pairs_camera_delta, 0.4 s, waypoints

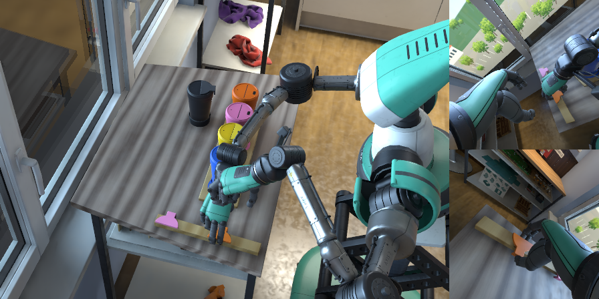R -11 225 1588, -7 73 68, -30 64 -71, 41, tips 15 19 124, 23 75 125, 6 75 125, -9 40 61, -21 40 55. L 24 120 1396, -5 69 72, 97 20 -12, 58, tips 15 -10 124, 24 -83 125, 6 -84 125, -10 -40 66, -21 -39 59. Base. Camera 1333, 5 -69 -72

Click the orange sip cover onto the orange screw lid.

R: position x=+11 y=-66 z=-25 rotation rx=+0.1 ry=+4.1 rz=+4.0 grip=-14 thumb thumb_x=+1 thumb_y=+14 thumb_z=-2 index index_x=-1 index_y=-8 index_z=-1 middle middle_x=+0 middle_y=-7 middle_z=-1 ring ring_x=+0 ring_y=+0 ring_z=-3 little little_x=+0 little_y=+1 little_z=-2 | L: position x=+0 y=-1 z=+0 grip=-1 thumb thumb_x=+0 thumb_y=+0 thumb_z=+0 index index_x=-1 index_y=+0 index_z=+0 middle middle_x=+0 middle_y=+0 middle_z=+0 ring ring_x=+0 ring_y=+0 ring_z=+0 little little_x=+1 little_y=+0 little_z=-1 | base forward=+0 left=+0 turn_left=+0.0
